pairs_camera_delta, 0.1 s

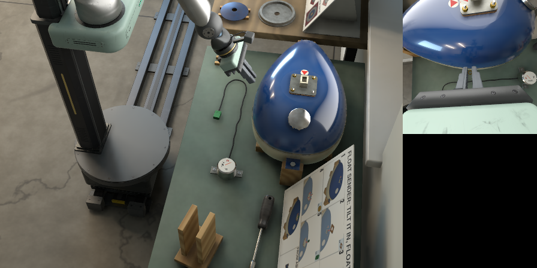R 149 -170 1653, 58 59 57, -22 78 -58, 9. Camera 1399, -4 -60 -80

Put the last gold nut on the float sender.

position x=+27 y=-10 z=-43 rotation rx=-0.5 ry=-2.1 rz=-3.4 grip=-3
